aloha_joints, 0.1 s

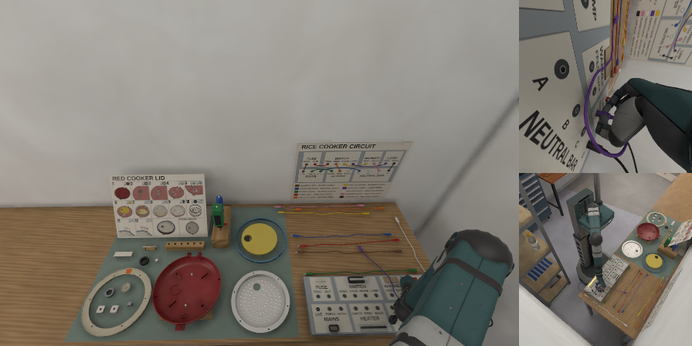R joints 41 77 105 -62 -63, 460 -378 40, 6 -77 -64, 100 8 0, 0, tips 17 35 107, 18 56 110, 7 45 63. Torso joints 818. Base. Camera 25 181 977, 74 8 -66, 10 -99 0
[0.715, 1.345, 1.834, -1.077, -1.104, 0.00, 0.017, 0.035, 0.107, 0.018, 0.056, 0.110, 0.007, 0.045, 0.063, 0.818, 0.000, 0.000, 0.000]

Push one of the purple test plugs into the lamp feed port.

[0.715, 1.345, 1.838, -1.075, -1.104, 0.01, 0.017, 0.033, 0.107, 0.018, 0.058, 0.110, 0.007, 0.045, 0.062, 0.818, 0.000, 0.000, 0.000]
